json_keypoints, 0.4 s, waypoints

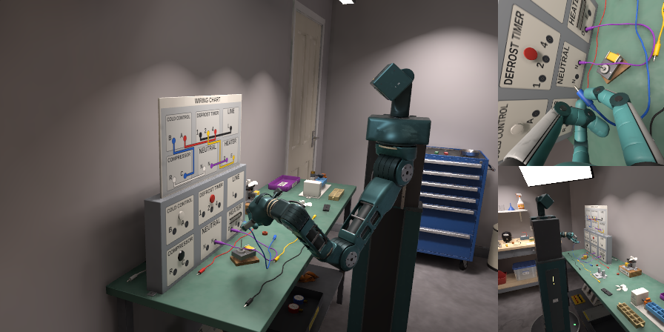R 321 -439 1040, -41 -68 -61, 30 53 -79, 20, tips 0 30 107, 12 7 152, -10 6 148. Base. Camera 1464 16 1504, -91 -36 -21, -37 93 3
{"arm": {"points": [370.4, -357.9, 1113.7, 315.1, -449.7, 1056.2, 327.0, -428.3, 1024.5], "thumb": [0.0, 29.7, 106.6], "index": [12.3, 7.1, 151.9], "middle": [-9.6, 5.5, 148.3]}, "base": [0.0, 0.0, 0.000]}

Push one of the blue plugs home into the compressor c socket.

{"arm": {"points": [410.4, -439.0, 1032.2, 399.9, -528.9, 952.5, 401.0, -510.9, 935.8], "thumb": [0.0, 29.6, 106.7], "index": [2.9, 2.7, 146.9], "middle": [1.0, 2.5, 142.4]}, "base": [-0.2, 0.0, 0.000]}
